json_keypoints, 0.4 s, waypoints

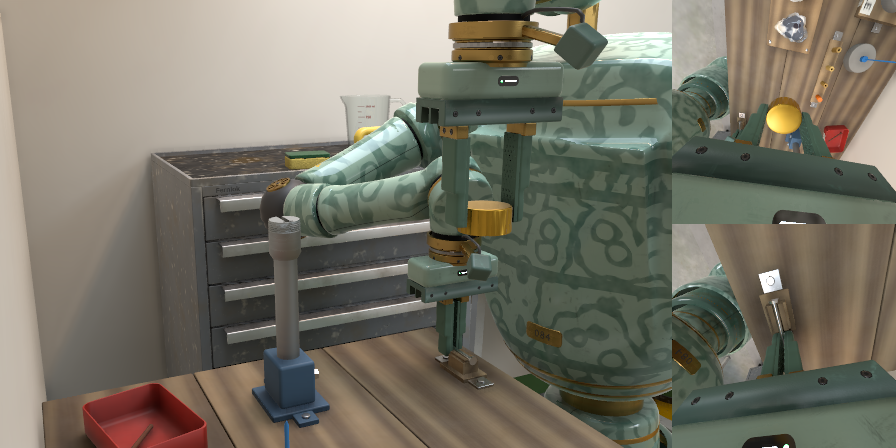R 311 -36 26, 0 -1 -100, 98 -21 1, 4. L 499 178 271, 0 -1 -100, 97 -26 1, 44. Base. Camera 940 560 394, -58 -78 -23, -80 60 -1
{"right": {"points": [310.7, -34.6, 146.5, 299.5, -33.1, 26.4, 322.8, -38.3, 26.6]}, "left": {"points": [498.6, 178.6, 390.8, 530.2, 169.2, 271.1, 468.2, 185.8, 270.6]}, "base": [0.0, 0.0, 0.000]}

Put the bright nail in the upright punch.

{"right": {"points": [310.3, -34.6, 149.9, 300.8, -33.4, 29.9, 320.8, -37.8, 30.0]}, "left": {"points": [498.4, 178.5, 391.5, 525.2, 170.4, 271.7, 472.8, 184.4, 271.3]}, "base": [0.1, 0.1, 0.000]}
